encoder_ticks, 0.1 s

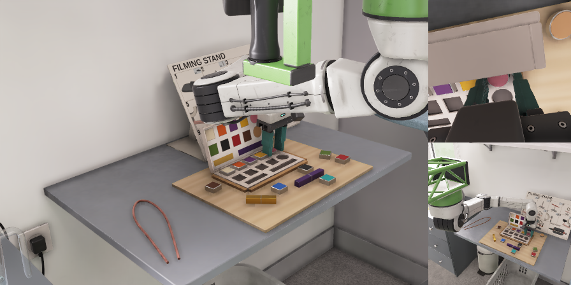R joints -19 76 91 81 -72 -85 -66, 827 -223 33, 9 0 -100, 5 -100 0, 39. Torso joints 375. Base. Camera -84 726 609, 72 -58 -39, -65 -76 -5
1832,2915,3080,2974,1228,1080,1299,39,375,0,0,2048

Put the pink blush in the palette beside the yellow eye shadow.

1831,2915,3081,2974,1229,1079,1299,46,375,0,0,2048
